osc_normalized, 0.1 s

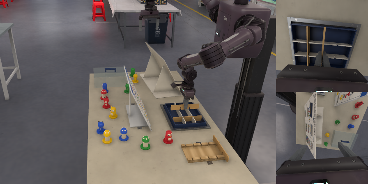R 496 -341 414, 0 0 -100, 95 31 0, 110. L 329 112 71, 0 0 -100, 5 -100 0, 3. Base. Camera 755 1404 840, -10 -88 -46, -99 10 3

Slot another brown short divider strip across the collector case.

[0.000, 0.000, 0.000, 0.000, 0.000, 0.000, -1.00, 0.000, -0.005, -0.010, 0.000, 0.000, 0.000, 1.00, 0.000, 0.000, 0.000]
